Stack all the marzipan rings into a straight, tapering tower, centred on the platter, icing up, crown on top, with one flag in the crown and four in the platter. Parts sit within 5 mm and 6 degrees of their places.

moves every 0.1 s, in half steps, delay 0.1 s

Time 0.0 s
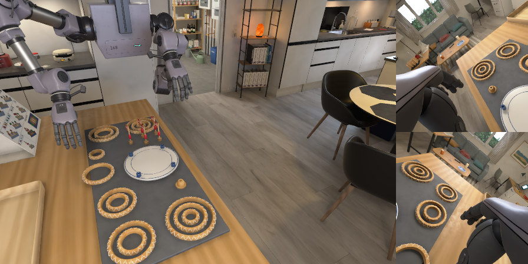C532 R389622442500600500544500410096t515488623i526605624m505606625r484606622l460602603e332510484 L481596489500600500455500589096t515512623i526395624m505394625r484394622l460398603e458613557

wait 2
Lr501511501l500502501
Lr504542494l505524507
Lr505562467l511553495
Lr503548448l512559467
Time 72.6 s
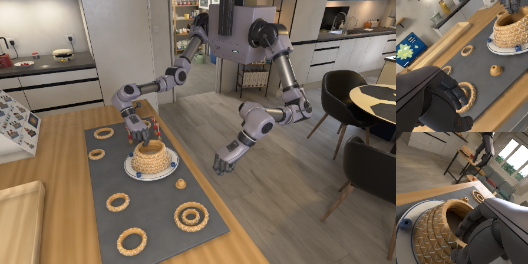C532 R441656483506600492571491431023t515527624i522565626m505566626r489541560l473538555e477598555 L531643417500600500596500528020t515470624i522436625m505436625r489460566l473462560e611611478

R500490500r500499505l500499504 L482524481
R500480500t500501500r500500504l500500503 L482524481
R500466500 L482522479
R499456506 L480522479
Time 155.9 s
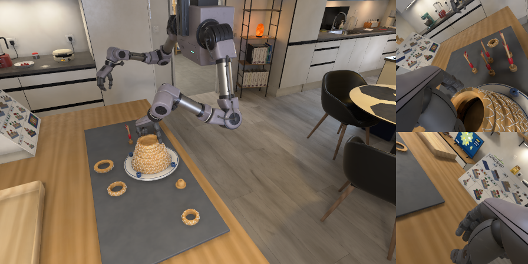C532 R362636606500600500438500422022t515528625i522565625m505565625r489541566l473538559e444603667 L453642473500600500583500444096t515512623i526396625m505394625r489460566l473463560e541623484

Lt500489502i499505501m500505500
Li500503500
Lt500495500i500499499m500505500
Lt500496500i500497498m500505500
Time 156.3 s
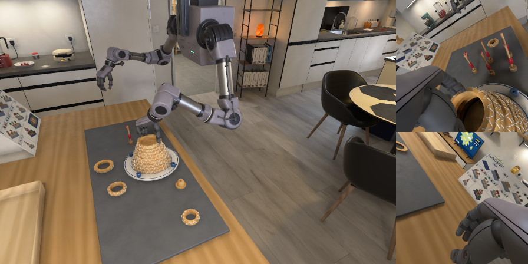C532 R362636606500600500438500422022t515528625i522565625m505565625r489541566l473538559e444603667 L453642473500600500583500444084t515501625i525405627m505400625r489460566l473463560e541623484

Lt500496500i500496498m500505500
Lt500495500i501491498m500505500
Lt500496500m500505500
Lt500496500m500505500
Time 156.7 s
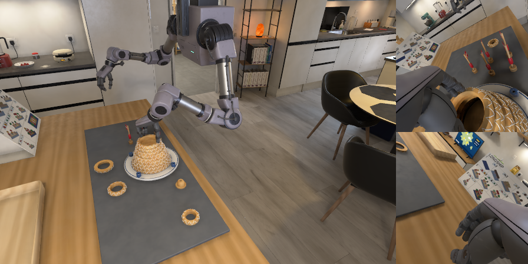C532 R362636606500600500438500422022t515528625i522565625m505565625r489541566l473538559e444603667 L453642473500600500583500444078t515496625i525400626m505406625r489460566l473463560e541623484

Lt500496500m500505500
Lt500496500m500505500
Lt500496500m500505500
Lt500497500m500505500
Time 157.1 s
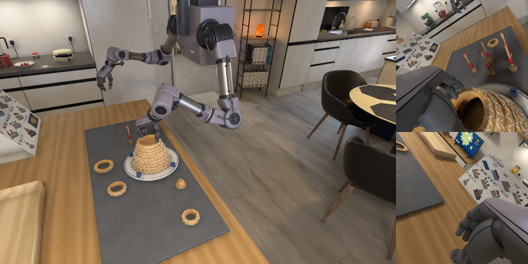C532 R362636606500600500438500422022t515528625i522565625m505565625r489541566l473538559e444603667 L453642473500600500583500444071t515491625i526398626m505413625r489460566l473463560e541623484

Lt500497500m500505500
Lt500497500m500505500
Lt500497500m500505500
Lt500497500m500505500
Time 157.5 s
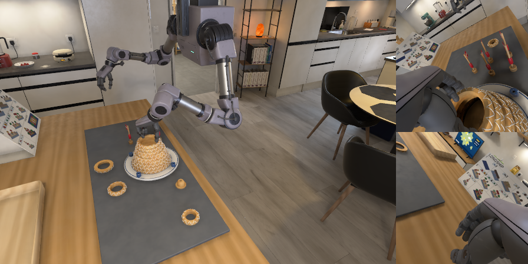C532 R362636606500600500438500422022t515528625i522565625m505565625r489541566l473538559e444603667 L453642473500600500583500444064t515488625i526398626m505419625r489460566l473463560e541623484

Lt500497500m500505500
Lm500505500
Lt500497500m500505500
Lm500505500
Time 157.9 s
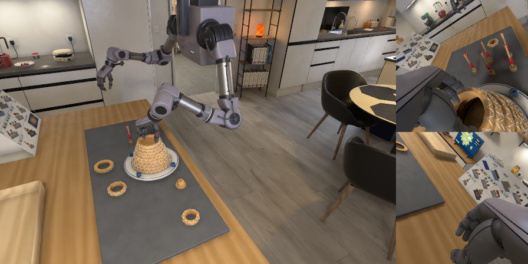C532 R362636606500600500438500422022t515528625i522565625m505565625r489541566l473538559e444603667 L453642473500600500583500444058t515485625i526398626m505426625r489460566l473463560e541623484

Lt500497500m500505500
Lt500497500m500505500
Lm500505500
Lt500497500m500505500
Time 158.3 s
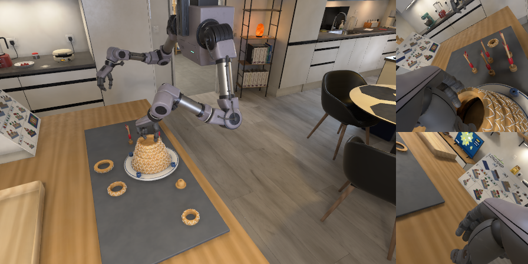C532 R362636606500600500438500422022t515528625i522565625m505565625r489541566l473538559e444603667 L453642473500600500583500444051t515481625i526398626m505432626r489460566l473463560e541623484

Lt500497500m500505500
Lt500497500m500506500
Lt500497500m500506500
Lt500497500m500506500
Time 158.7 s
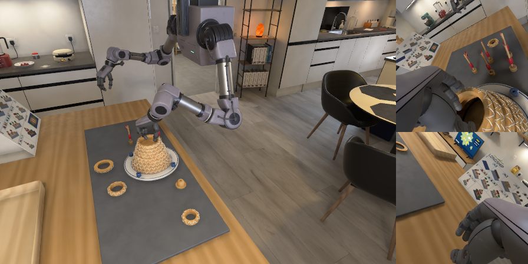C532 R362636606500600500438500422022t515528625i522565625m505565625r489541566l473538559e444603667 L453642473500600500583500444044t515478625i526398626m505439626r489460566l473463560e541623484

Lt500497500m500506500
Lt500496500m500506500
Lm500506500
Lt500496500
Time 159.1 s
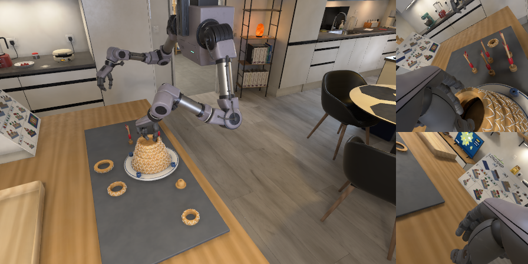C532 R362636606500600500438500422022t515528625i522565625m505565625r489541566l473538559e444603667 L453642473500600500583500444037t515474625i526398626m505447626r489460566l473463560e541623484

Lt500496500
Lt500496500
Lt500496500
Lt500496500
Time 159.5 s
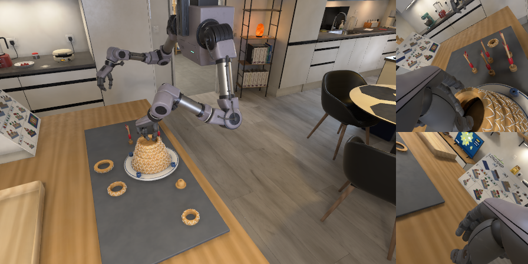C532 R362636606500600500438500422022t515528625i522565625m505565625r489541566l473538559e444603667 L453642473500600500583500444031t516469625i526398626m505449626r489460566l473463560e541623484

Lt499496500m500501500
Lt499496500
Lt500496500
Lt500496500
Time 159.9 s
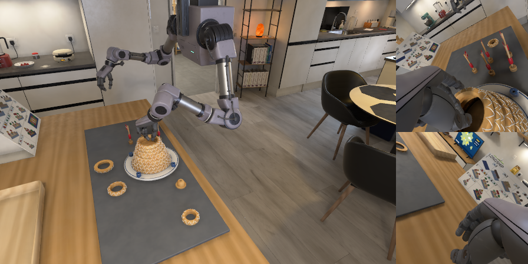C532 R362636606500600500438500422022t515528625i522565625m505565625r489541566l473538559e444603667 L453642473500600500583500444025t515464625i526398626m505450626r489460566l473463560e541623484

Lt500496500
Lt500496500
Lt500495500
Lt500497499i500501500m500501499
